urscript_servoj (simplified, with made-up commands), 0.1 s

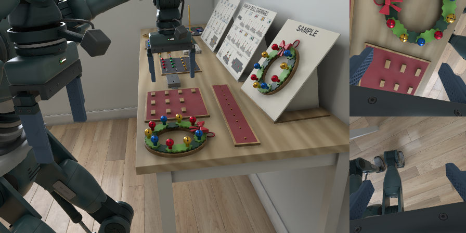R joints 115 79 -88 136 -67 105 -120, 281 -289 1044, 0 0 -100, 0 -100 0, 110. L joints 109 47 -103 119 102 -85 -5, 384 170 974, 0 0 -100, -97 -25 0, 100. Torso joints 360. Base. Camera 503 -670 1253, -13 89 -43, 99 11 -7
right: servoj([2.0061, 1.3790, -1.5333, 2.3724, -1.1688, 1.8263, -2.0935])
right: rq_move(0)
left: servoj([1.9052, 0.8285, -1.7951, 2.0823, 1.7785, -1.4844, -0.0950])
left: rq_move(23)
set_torso([0.360])
set_base([0.000, 0.000, 0.0000])

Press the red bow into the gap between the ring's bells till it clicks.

left: servoj([1.9353, 0.8852, -1.7770, 2.1411, 1.8100, -1.5195, -0.0890])
set_base([0.000, 0.000, 0.0002])
